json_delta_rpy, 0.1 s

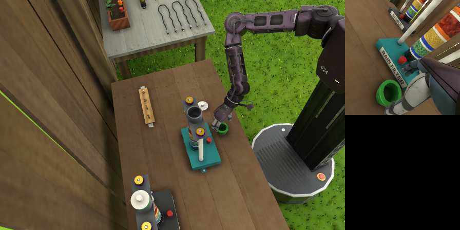R 469 -137 73, 0 0 -100, 98 21 0, 73, tips 13 -3 104, 20 82 105, 5 82 105, -8 34 56, -18 33 50. Base. Camera 826 369 1099, -13 -54 -83, -91 39 -10

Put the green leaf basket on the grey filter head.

{"arm": {"position": {"x": -0.3, "y": -0.2, "z": -0.7}}}
